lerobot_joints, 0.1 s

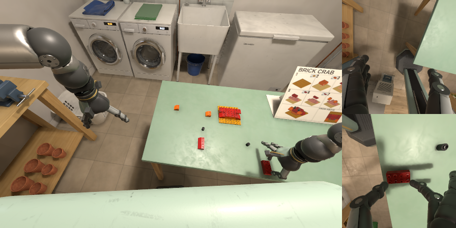R joints 87 102 -119 124 -62 -17 118, 259 -479 874, 1 0 -100, 98 -18 1, 46, tips 0 -33 144, 23 103 129, 0 31 146, -23 102 129. L joints 122 50 -122 128 -73 12 -105, 421 241 1060, 0 0 -100, 0 -100 0, 126, tips 0 76 145, 23 -74 147, 0 -74 147, -23 -74 147. Torso joints 812. Base. Camera 124 -4 1527, 56 -2 -83, -4 -100 0
{"right_j1.pos": 87.3, "right_j2.pos": 101.7, "right_j3.pos": -118.7, "right_j4.pos": 123.7, "right_j5.pos": -62.5, "right_j6.pos": -16.6, "right_j7.pos": 118.4, "right_grip.pos": 37, "right_thumb_x.pos": 0.0, "right_thumb_y.pos": -32.8, "right_thumb_z.pos": 144.4, "right_index_x.pos": 23.0, "right_index_y.pos": 102.6, "right_index_z.pos": 128.7, "right_middle_x.pos": 0.0, "right_middle_y.pos": 31.3, "right_middle_z.pos": 146.3, "right_ring_x.pos": -23.0, "right_ring_y.pos": 102.2, "right_ring_z.pos": 129.4, "left_j1.pos": 122.4, "left_j2.pos": 49.7, "left_j3.pos": -121.9, "left_j4.pos": 128.3, "left_j5.pos": -72.6, "left_j6.pos": 12.2, "left_j7.pos": -105.3, "left_grip.pos": 100, "left_thumb_x.pos": 0.0, "left_thumb_y.pos": 75.7, "left_thumb_z.pos": 144.9, "left_index_x.pos": 23.0, "left_index_y.pos": -74.0, "left_index_z.pos": 146.5, "left_middle_x.pos": 0.0, "left_middle_y.pos": -74.0, "left_middle_z.pos": 146.5, "left_ring_x.pos": -23.0, "left_ring_y.pos": -74.0, "left_ring_z.pos": 146.5, "t1.pos": 812.4, "forward.pos": 0.0, "left.pos": 0.0, "turn_left.pos": 0.0}

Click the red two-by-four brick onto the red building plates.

{"right_j1.pos": 86.0, "right_j2.pos": 99.9, "right_j3.pos": -120.5, "right_j4.pos": 122.3, "right_j5.pos": -59.2, "right_j6.pos": -17.2, "right_j7.pos": 118.0, "right_grip.pos": 36, "right_thumb_x.pos": 0.0, "right_thumb_y.pos": -31.8, "right_thumb_z.pos": 144.4, "right_index_x.pos": 23.0, "right_index_y.pos": 102.6, "right_index_z.pos": 128.6, "right_middle_x.pos": 0.0, "right_middle_y.pos": 30.3, "right_middle_z.pos": 146.3, "right_ring_x.pos": -23.0, "right_ring_y.pos": 102.5, "right_ring_z.pos": 129.2, "left_j1.pos": 122.4, "left_j2.pos": 49.7, "left_j3.pos": -121.9, "left_j4.pos": 128.3, "left_j5.pos": -72.6, "left_j6.pos": 12.2, "left_j7.pos": -105.3, "left_grip.pos": 100, "left_thumb_x.pos": 0.0, "left_thumb_y.pos": 75.7, "left_thumb_z.pos": 144.9, "left_index_x.pos": 23.0, "left_index_y.pos": -74.0, "left_index_z.pos": 146.5, "left_middle_x.pos": 0.0, "left_middle_y.pos": -74.0, "left_middle_z.pos": 146.5, "left_ring_x.pos": -23.0, "left_ring_y.pos": -74.0, "left_ring_z.pos": 146.5, "t1.pos": 812.4, "forward.pos": 0.1, "left.pos": 0.1, "turn_left.pos": 0.0}
